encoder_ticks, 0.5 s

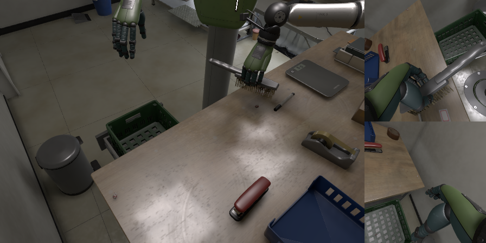R joints 98 48 -81 112 69 -82 58, 548 -158 1154, 0 0 -100, 99 11 0, 96, tips 15 -12 123, 21 106 124, 4 106 125, -13 107 122, -28 104 102. L joints 84 64 -89 136 70 -78 57, 373 194 1001, -30 8 -95, -91 29 31, 30, tips 15 -24 124, 21 -69 125, 4 -68 125, -13 -67 122, -28 -65 109. Camera 1133 217 1551, -62 -24 -74, -36 93 0
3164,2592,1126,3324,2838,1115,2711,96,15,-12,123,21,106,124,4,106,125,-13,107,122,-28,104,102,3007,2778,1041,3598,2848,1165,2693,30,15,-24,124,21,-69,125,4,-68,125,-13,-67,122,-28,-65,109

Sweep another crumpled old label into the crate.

3164,2592,1126,3325,2838,1115,2711,96,15,-12,123,21,106,124,4,106,125,-13,107,122,-28,104,102,2953,2785,1012,3589,2785,1205,2681,15,16,-63,108,20,-46,118,5,-56,121,-12,-60,119,-28,-65,109
